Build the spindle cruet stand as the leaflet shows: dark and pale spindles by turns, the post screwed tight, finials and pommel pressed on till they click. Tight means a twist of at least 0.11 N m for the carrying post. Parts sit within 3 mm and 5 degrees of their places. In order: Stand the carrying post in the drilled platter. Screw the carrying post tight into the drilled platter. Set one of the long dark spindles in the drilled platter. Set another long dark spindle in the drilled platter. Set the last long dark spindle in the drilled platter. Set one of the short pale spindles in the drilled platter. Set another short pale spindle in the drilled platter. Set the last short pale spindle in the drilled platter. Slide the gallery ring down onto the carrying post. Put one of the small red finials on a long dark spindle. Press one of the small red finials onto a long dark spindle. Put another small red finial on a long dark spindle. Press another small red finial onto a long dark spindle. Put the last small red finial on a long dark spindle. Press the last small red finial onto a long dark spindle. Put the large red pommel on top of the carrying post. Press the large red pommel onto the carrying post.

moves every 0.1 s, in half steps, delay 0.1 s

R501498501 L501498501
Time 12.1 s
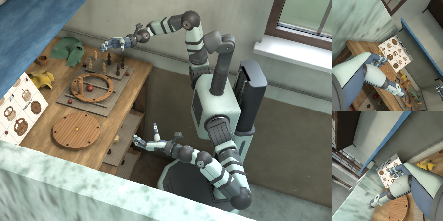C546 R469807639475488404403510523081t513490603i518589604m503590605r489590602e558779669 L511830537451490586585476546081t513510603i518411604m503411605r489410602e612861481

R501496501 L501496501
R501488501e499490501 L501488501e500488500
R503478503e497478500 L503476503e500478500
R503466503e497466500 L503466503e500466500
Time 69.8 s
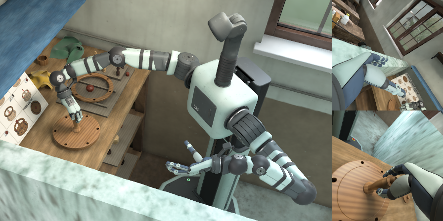C546 R433861578501600500568499426028t513516604i520557605m505557605r492534556e479795612 L539777468420490559560476576081t513510603i518411604m503411605r489410602e654808458

Rt501518497i499495499m500495498
Rt502520495i499491498m500492497r500500497
hold
Rt501519494i499491497m500491497r500500498
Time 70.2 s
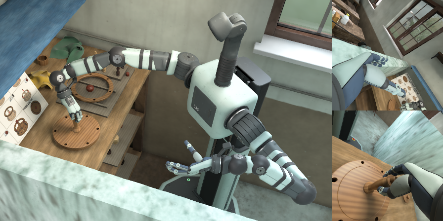C546 R433861578501600500567499426022t513522604i519557605m505557604r492534553e479795612 L539777469420490559560476576081t513510603i518411604m503411605r489410602e654808458

R504498498500508503500i499491498r500500498
R504500498500544503500m499492498r500500498
R504500496500582500500r500500498
R503500497500606500500
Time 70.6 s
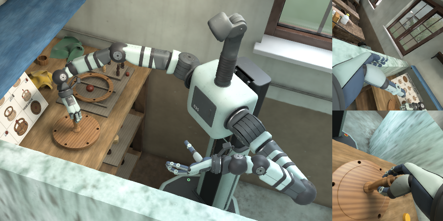C546 R433861578500600500542500409022t513521604i519555605m505556604r492534551e480785615 L539777469420490559560476576081t513510603i518411604m503411605r489410602e654808458

R501500499499616501500i499493498r500500498
R501500499500618503500
R501500499501620501500e534420499
R501502499500618500500t503521494r500501499
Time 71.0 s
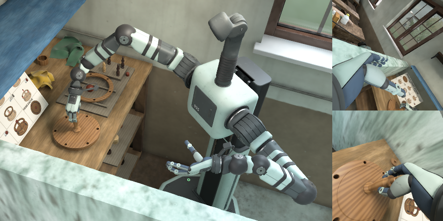C546 R433861577500600500459500409022t512521604i519555605m505556605r492534549e487764615 L539777468420490559560476576081t513510603i518411604m503411605r489410602e654808458

R503502500500618500500
R501502501501618501500
R501502501503612500500t503519494r499501499
R503500500503612500500
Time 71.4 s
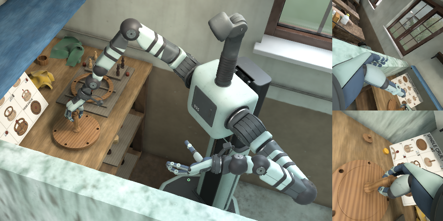C546 R433861577501600500404500471022t512522604i519556605m505557605r492535548e492755605 L539777468420490559560476576081t513510603i518411604m503411605r489410602e654808458

R501500501501612501500
R501500501501614501500
R501500501501618501500
R501498501501620501500
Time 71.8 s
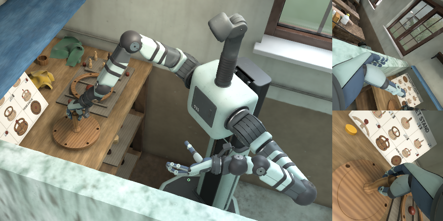C546 R433862577501600500414500551022t513522604i519556605m505557605r491536547e493759586 L539777468420490559560476576081t513510603i518411604m503411605r489410602e654808458

R503498503500620503500t502517495
R504498501499590501500t501508498i500496499m500496499
R504498501500540500500t499500500i500499500m500499500
R504498501500510500500t500499500i500501500m500501500
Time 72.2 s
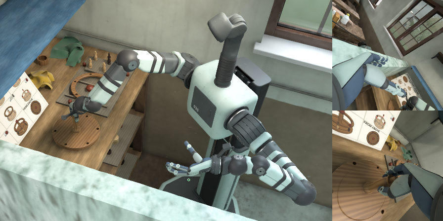C546 R433862577500600500461500592023t513522604i520557605m505558605r491536547e491770576 L539777468420490559560476576081t513510603i518411604m503411605r489410602e654808458

Rt500499500
Ri499501500m500501500
R501500501t500499500i499501500m500501500
Rt500494500i500504500m500505500r500500501
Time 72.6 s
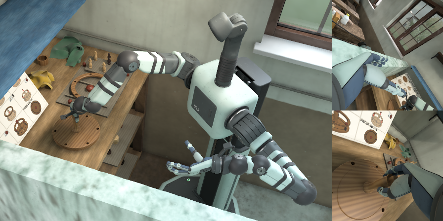C546 R433862577500600500461500592027t513521604i519560605m505560606r491536547e491771575 L539777468420489559560476576081t513510603i518411604m503411605r489410602e654808458

Ri500505499m500506499r500499504
Rm500504499r501498505
Rt500499500i501500500m500499500r501498505
R499500504500472500500t500497500i500502500m500502500r500499504
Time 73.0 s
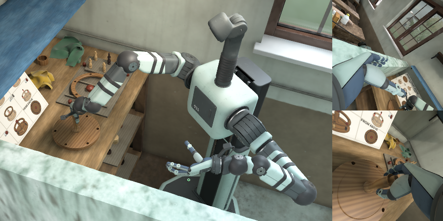C546 R434862577500600500461500592036t512515604i520564605m505564605r492534552e491771575 L539777468420489559560476576081t513510603i518411604m503411605r489410602e654808458

R499500504500430500500t500494500i500506500m500505500r500500503
R502498504499402499500t500494500i500506500m500506500
R503498503499394499500
R503500503499394499500
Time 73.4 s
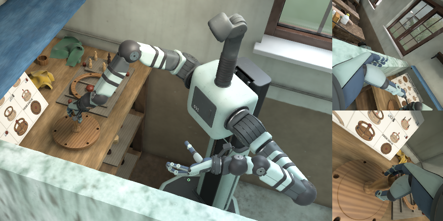C546 R433862577500600500414500551047t512510604i520569605m505569605r492534555e493759585 L539777468420489559560476576081t513510603i518411604m503411605r489410602e654808458

R500502503499394499500
R499502501499394499500
R500500503500394500500t500502500i500499500
R500500503499394501500t500503500
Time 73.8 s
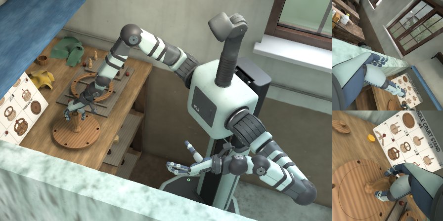C546 R434862577501600501403501476048t512509604i520570605m505570605r492534555e492755603 L539777468420490559560476576081t513510603i518411604m503411605r489410602e654808458

R500498503499394499500t501508500i500497500m500497500
R501500501499392499500t501512499i499494500m500494499r500500498
R501500501499390499500t501518497i499491500m500491499
R502500504499418499500t501518496i499489499m500490498r500500497
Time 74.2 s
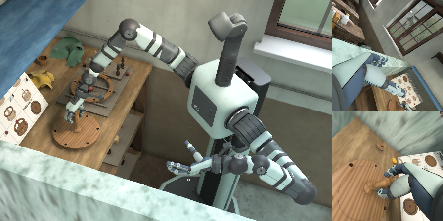C546 R434862577500600500448500414030t514521604i519564605m505564604r492534553e488762614 L539777468420490559560476576081t513510603i518411604m503411605r489410602e654808458

R500498503500462500500t499493501i501501500m500501501r500500502
Rt497488501r500500502
Rt496486501m501504501r500500503
Rt499494500
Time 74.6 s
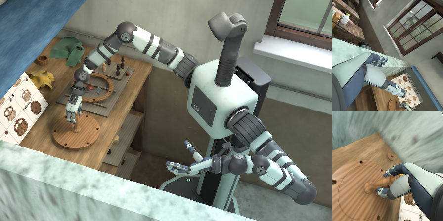C546 R433862577500600500463500407038t512513604i520564605m505565605r492534555e487764615 L539777468420490559560476576081t513510603i518411604m503411605r489410602e654808458

Rt500500501
Rt501502500
R500500503t500502500
hold
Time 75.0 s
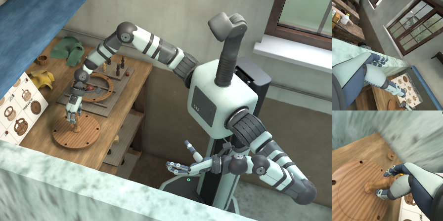C546 R433862577500600500463500407039t513513605i520564605m506565605r492534556e487764615 L539777468420490559560476576081t513510603i518411604m503411605r489410602e654808458

Rt500501500
R501498501
hold
Rt500502500i500499500m500498500
R500498500t500504500
Rt501512498i499495500m499494499r500500498
Rt500502500i500498500m500498500r500500499
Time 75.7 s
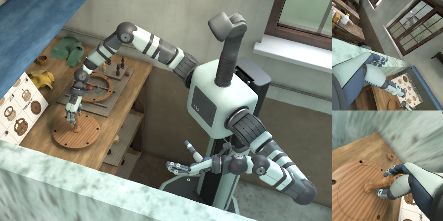C546 R433862577500600500463500407034t513517605i520563605m506563605r492534556e487765615 L539777468420490559560476576081t513510603i518411604m503411605r489410602e654808458

Rt500503500i500496500m500496500r500500501
Rt500497500i500496500m500496500r500500501
Rt500498500m500496500
Ri500496500m500496500
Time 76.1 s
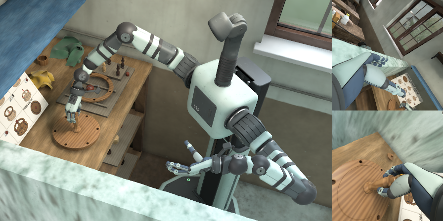C546 R433862577500600500463501407027t513518604i520558605m505558605r492534556e487765615 L539777468420490559560476576081t513510603i518411604m503411605r489410602e654808458

Ri500496500m500496500
Ri500496500m500501500
Rt500501500i500499500m500499500
Rt501513498i499495499m500494498r500500499
Rt502521494i499491497m499490496r500500497
Rt501517496i499492498m499492497
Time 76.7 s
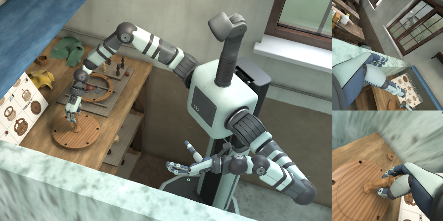C546 R433862577500600500463501407023t513520604i520555605m505555605r492534555e487765615 L539777468420490559560476576081t513510603i518411604m503411605r489410602e654808458

R501500501499506501500t502518495i499491497m500490496r500500497
R500502500499530501500t502518495m500490496
R500504500500556500500t502521494i498489497m500488496r500500498
R503506500500566500500t502523493i498488497r500500498
